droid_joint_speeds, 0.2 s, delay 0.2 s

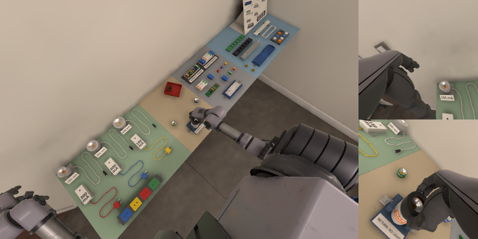R joints -19 21 93 30 -38 -16, 346 -375 99, -1 0 -100, 98 20 -1, 49, tips 14 13 124, 23 78 125, 5 77 125, -12 43 56, -28 40 50. L joints 17 18 96 2 -69 31, 589 419 362, 19 -3 -98, -88 -46 -15, 96, tips 15 12 123, 26 -105 124, 5 -106 125, -16 -106 122, -40 -102 103. Torso joints 711. Base. Camera 198 -42 998, 24 -27 -93, -74 -67 0

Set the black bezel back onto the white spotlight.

[0.17, -0.44, -0.29, -1.81, -0.56, 2.55, 0.65, 0.004, 0.034, -0.011, 0.000, -0.010, 0.000, 0.000, -0.009, -0.002, 0.000, 0.000, 0.000, 0.000, 0.000, 0.000, 0.01, 0.00, -0.01, 0.00, 0.00, 0.00, 0.00, 0.000, 0.000, 0.000, 0.000, 0.000, 0.000, 0.000, 0.000, 0.000, 0.000, 0.000, 0.000, 0.000, 0.000, 0.000, 0.000, 0.000, 0.000, 0.00]
